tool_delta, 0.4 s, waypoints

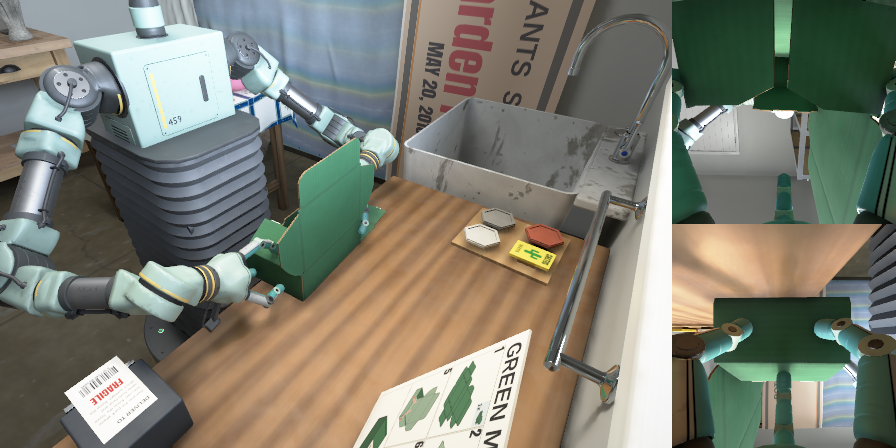R -140 534 557, 50 50 71, -56 -43 70, 71, tips 0 -44 146, 37 21 146, -39 22 146. L -16 497 734, -57 26 -78, 77 51 -39, 142, tips 0 94 139, 83 -48 138, -78 -45 142. Base. Camera 1362, 0 60 80, 100 0 0

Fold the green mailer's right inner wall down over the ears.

R510494514516528500499t500504500i496498499m500500500 L500500501500499500500t500497501i496503503m500500500 B500500500
